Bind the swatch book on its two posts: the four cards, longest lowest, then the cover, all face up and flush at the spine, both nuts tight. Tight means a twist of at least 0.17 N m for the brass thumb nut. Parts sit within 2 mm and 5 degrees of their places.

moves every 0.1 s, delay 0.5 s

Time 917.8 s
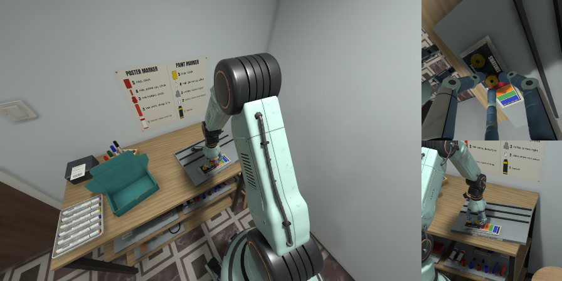C545 R505666369501600499534501594030t500477647i519512647m480512646e521533319

R500500500500441500500
R500500500500441500500
R500500500500441500500
R500500500500441500500
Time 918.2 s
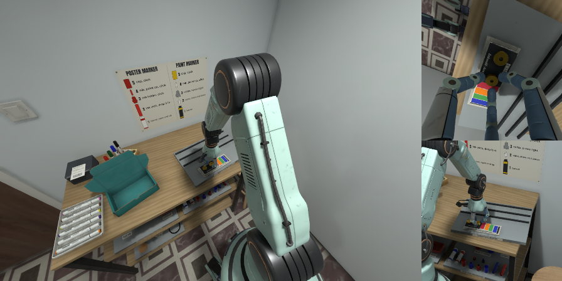C545 R505666369501600499448501585030t500477647i519512647m480512646e521534319

R500500500500441500500
R500500500499441500500
R500500500499440500500
R500501500500440500500
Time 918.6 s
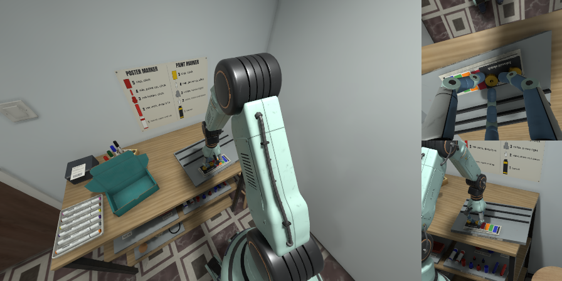C545 R505666369500600499401501513030t500477647i519512647m480512646e521533320

R500501500500441500500
R500502500500444500500
R500503500500463501500
R500504500500485500500
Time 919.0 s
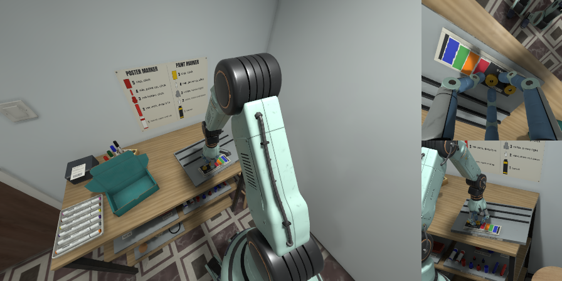C545 R505666369501600499427500431030t500477647i519512647m480512646e521533320

R500503500
R500501500500500500500
hold
hold
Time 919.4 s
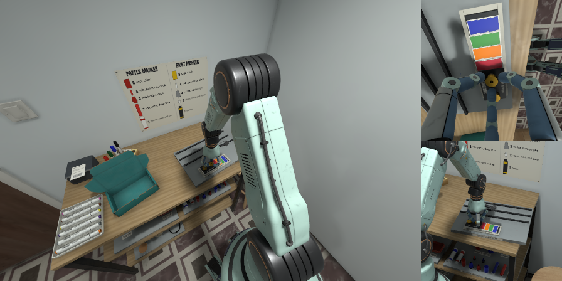C545 R505666369501600499502499400030t500477647i519512647m480512646e520534320

hold
R500500500500501500500t500504500i497498500m503498500
R500500500500502500500t500503499i496497499m503498499
R500500500500502500500t500503500i497498500m503498500
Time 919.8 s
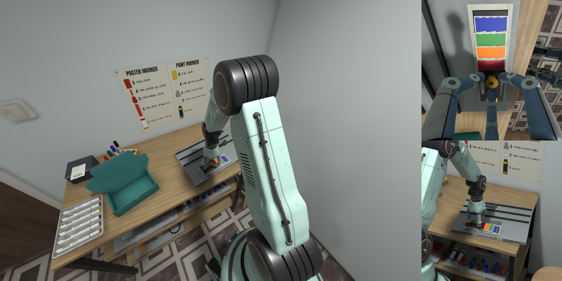C545 R505667369501600499508499400030t500477647i519512647m480511646e520534321

R500500500500504500500t500503499i497498499m503498499
R500500500500511500500t500506498i493496497m506496498
R500500500500521500500t500508496i490494494m509495495
R500500500500537500500i490495495
R500500500500551500500t500507497m508495496
